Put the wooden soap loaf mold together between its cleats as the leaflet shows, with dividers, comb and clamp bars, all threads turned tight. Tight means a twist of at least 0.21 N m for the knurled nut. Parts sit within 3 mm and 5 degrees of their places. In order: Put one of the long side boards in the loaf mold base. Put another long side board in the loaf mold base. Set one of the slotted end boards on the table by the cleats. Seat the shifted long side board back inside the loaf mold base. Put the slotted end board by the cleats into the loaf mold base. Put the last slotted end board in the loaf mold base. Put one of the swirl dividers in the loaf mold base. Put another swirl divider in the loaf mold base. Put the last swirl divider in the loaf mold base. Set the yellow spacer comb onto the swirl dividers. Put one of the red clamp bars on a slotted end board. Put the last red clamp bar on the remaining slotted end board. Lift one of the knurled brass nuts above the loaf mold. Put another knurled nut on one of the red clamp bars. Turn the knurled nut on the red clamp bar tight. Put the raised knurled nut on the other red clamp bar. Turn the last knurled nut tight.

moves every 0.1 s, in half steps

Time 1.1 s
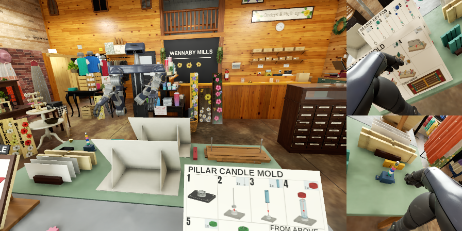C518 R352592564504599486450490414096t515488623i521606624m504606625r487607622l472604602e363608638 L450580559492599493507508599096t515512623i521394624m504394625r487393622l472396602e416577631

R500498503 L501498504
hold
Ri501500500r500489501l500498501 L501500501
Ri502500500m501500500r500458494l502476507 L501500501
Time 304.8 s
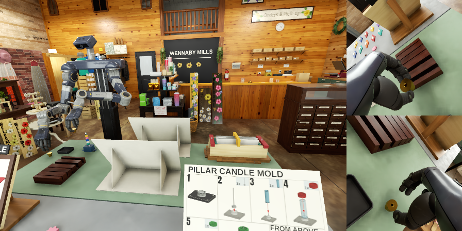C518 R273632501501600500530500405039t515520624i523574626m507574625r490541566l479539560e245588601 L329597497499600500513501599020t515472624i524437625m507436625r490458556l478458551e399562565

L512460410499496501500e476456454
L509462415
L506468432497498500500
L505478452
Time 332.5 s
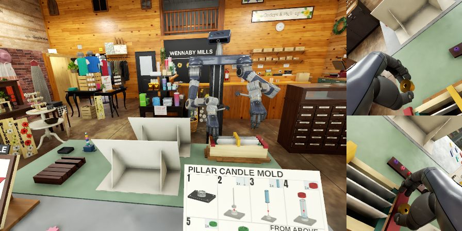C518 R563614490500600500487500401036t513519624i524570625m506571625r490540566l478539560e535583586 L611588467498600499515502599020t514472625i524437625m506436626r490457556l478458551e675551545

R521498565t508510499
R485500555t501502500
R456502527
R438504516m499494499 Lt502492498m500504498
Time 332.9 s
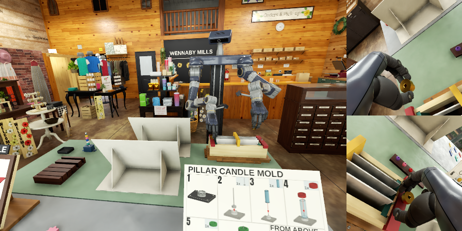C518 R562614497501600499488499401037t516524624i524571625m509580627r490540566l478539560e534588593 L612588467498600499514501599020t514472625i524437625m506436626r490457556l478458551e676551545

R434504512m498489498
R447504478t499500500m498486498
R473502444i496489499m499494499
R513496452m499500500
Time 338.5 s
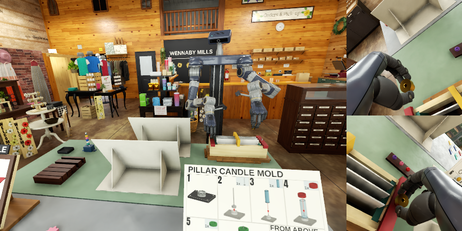C518 R558615494500600500487500401018t514530624i524564625m506563625r490540562l479539556e534586591 L611588467498600499514502599020t515472625i524437625m506436625r490457556l478458551e675551545

R501498501500518500500t503521493i498488497m500489496r500500497l500500498
R500498503500534500500t504520494i498490497m500490496l500500498e505492485
R500498503499540501500t505523492i498488496m499488495r500501497l500500498
R499498501500542500500t506526490i498487495m499486494l500501498
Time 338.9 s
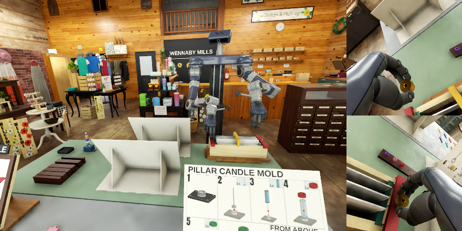C518 R558615494500600500467500406019t512529624i524563625m507565625r490540559l479539554e536585589 L611588467498600499514501599020t515472625i524437625m506436625r490457556l478458551e675551545

R497498503500544500500t507529488i498486495m499484493r500501498l500501498
R496498504501544501500i498488496r500501498
R496498504501542501500t507528489l500501499
R496498504500542500500t509528489m498483492r500501499
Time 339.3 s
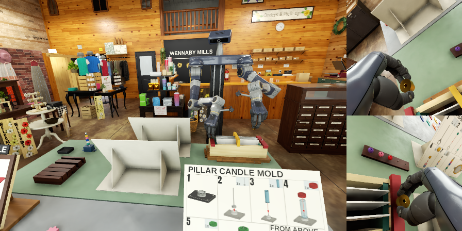C518 R559615494500600500442500419017t511531623i524560624m507566625r490541557l479540552e540583584 L612588467498600499514501599020t515472625i524437625m506436625r490457556l478458551e675551545

R494498505500544500500
R494498508500544500500
R494498508503544500500t512528489i497491497m498481492r499502499l500501499
R494498508503542500500
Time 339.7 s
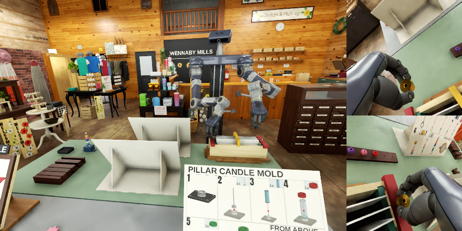C518 R559615493500600500417500444016t510531623i525560624m505566625r490542556l478541551e545579578 L611588467498600499514501599020t515472625i524437625m506436625r490457556l478458551e675551545

R495498507500526500500
Rt513528489i497489496m501482492
R494498508501504499500
hold
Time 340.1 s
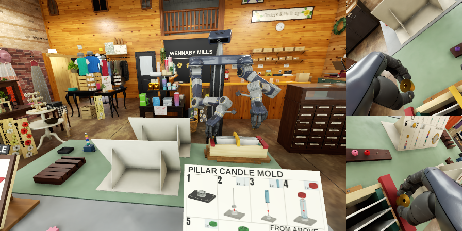C518 R559615493500600499412500453016t511531623i525560625m505565625r490543555l478542550e547578576 L611588467498600499514501599020t515472625i524437625m506436625r490457556l478458551e675551545

hold
Rt514528488i496488495
R498498504500500500500
hold
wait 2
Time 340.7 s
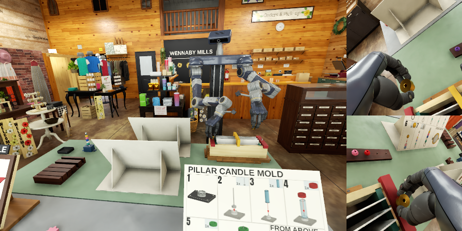C518 R559615493500600499412500453017t512531623i525561625m506566625r490543555l478542550e547578577 L611588467498600499515501599020t515472625i524437625m506436625r490457556l478458551e675551545

R498498504500500500500t515528488
hold
Lt500492498m500504498
hold
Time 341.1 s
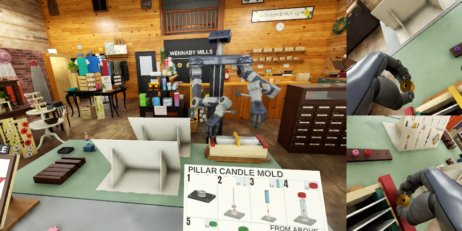C518 R559615493500600499412500452017t513531624i524561625m506566625r490543555l478542550e547578577 L611588467498600499515501599020t515472625i524437625m506436625r490457556l478458551e675551545

R500498503500500500500
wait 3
Rt515528488m500481491
Rt509516495i498493498m500489496
Rt501502500i500499500m500499500
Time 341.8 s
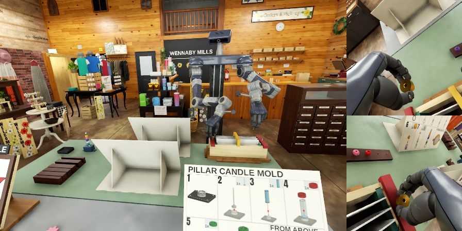C518 R559615493500600499413500451018t513531624i525561625m506566626r490543555l478542550e546578577 L611588467498600499515501599020t515472625i524437625m506436625r490457556l478458551e675551545

Rt500499500i500501500m499501500
Rt500497500i500503500m500502500
Rt501497500i499504500m500503500
Rt501492500i500508500m500506500r500499502l500499501
